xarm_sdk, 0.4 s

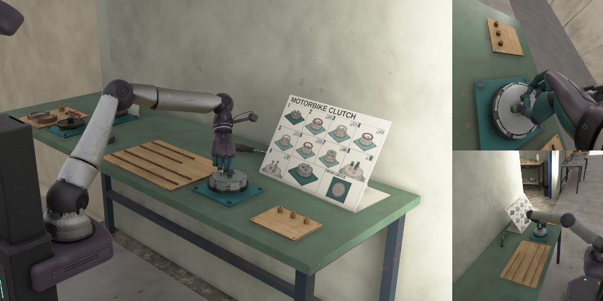R 562 -143 61, 0 0 -100, -67 -75 0, 3, tips 17 33 105, 19 58 107, 7 45 62, -10 42 56, -22 42 51. Base. Camera -635 -1314 787, 66 66 -36, 70 -71 0
arm.set_servo_cartesian([561.5, -142.9, 60.5, 180.0, 0.0, -41.8])
arm.set_gripper_position(29)
arm.move_thumb(16.8, 33.3, 105.5)
arm.move_index(19.0, 58.3, 106.5)
arm.move_middle(6.5, 44.7, 62.5)
arm.move_ring(-9.9, 42.4, 55.9)
arm.move_little(-21.8, 41.5, 51.2)
base.move(0.0, 0.0, 0.0)

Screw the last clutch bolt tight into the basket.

arm.set_servo_cartesian([561.6, -145.4, 61.9, 179.8, -0.2, 8.8])
arm.set_gripper_position(25)
arm.move_thumb(16.8, 34.3, 104.7)
arm.move_index(19.0, 59.4, 108.6)
arm.move_middle(6.5, 44.7, 62.4)
arm.move_ring(-10.0, 42.6, 55.6)
arm.move_little(-21.1, 40.8, 52.1)
